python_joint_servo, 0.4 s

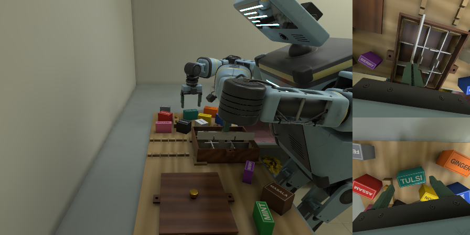R joints 104 78 -83 113 88 -90 -68, 422 -416 97, 0 0 -100, -97 -24 0, 92. L joints 119 10 -90 119 94 -89 109, 321 -17 138, 3 0 -100, 0 -100 0, 3. Torso joints 436. Base. Camera 559 754 511, -4 -92 -39, -100 4 2
right.servo_j([1.821, 1.353, -1.442, 1.977, 1.531, -1.563, -1.194])
right.gripper.move(0.092)
left.servo_j([2.080, 0.183, -1.575, 2.084, 1.639, -1.545, 1.905])
left.gripper.move(0.003)
torso.move(0.436)
base.move(0.000, 0.000, 0.000)

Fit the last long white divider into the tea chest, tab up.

left.servo_j([2.065, 0.181, -1.592, 2.091, 1.616, -1.534, 1.913])
left.gripper.move(0.004)
